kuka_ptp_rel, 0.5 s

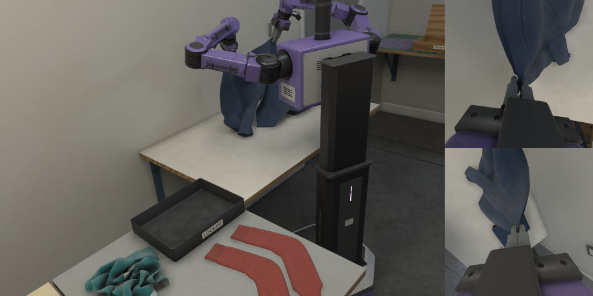R joints 107 35 100 100 -56 -104 3, 533 -58 445, 38 21 -90, 91 8 40, 4. L joints 111 57 84 111 -63 -100 -7, 540 217 375, 39 -2 -92, -92 3 -39, 11. Torso joints 840. Base. Camera -1249 964 900, 83 -31 -46, -40 -91 -10

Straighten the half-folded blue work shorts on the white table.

R: PTP_REL {A1 4.38, A2 -0.41, A3 -0.80, A4 3.89, A5 -2.10, A6 -2.52, A7 7.63}
R: GRIP(0.0)
L: PTP_REL {A1 6.62, A2 5.85, A3 1.89, A4 3.12, A5 2.74, A6 -3.12, A7 -0.69}
L: GRIP(0.0)
